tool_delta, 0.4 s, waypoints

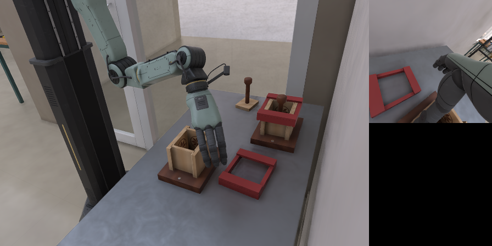R 52 495 637, 14 99 2, 5 1 -100, 115, tips 19 -27 139, 28 139 140, 5 142 139, -16 140 137. Base. Camera 635, -5 54 84, 100 9 0

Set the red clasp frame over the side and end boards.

R544507522505499466500t500511504i499492504m500494503r500500500 B500500500
